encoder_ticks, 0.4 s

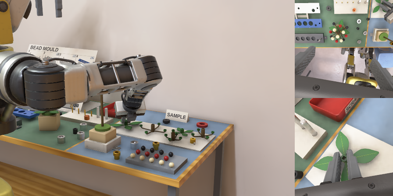R joints 89 7 -121 64 -67 18 -12, 591 82 28, 37 60 -71, 85 -53 0, 13. L joints 153 40 -124 76 132 -112 31, 400 279 442, 0 0 -100, 0 -100 0, 110. Torso joints 352. Base. Camera -400 -930 527, 71 65 -28, 67 -74 0
3065,2125,675,2779,1288,2248,1913,13,3793,2499,640,2916,3546,769,2396,110,352,0,0,2048

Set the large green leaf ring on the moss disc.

3199,2161,687,2874,1302,2308,1980,10,3793,2500,640,2916,3546,769,2396,110,352,0,0,2048
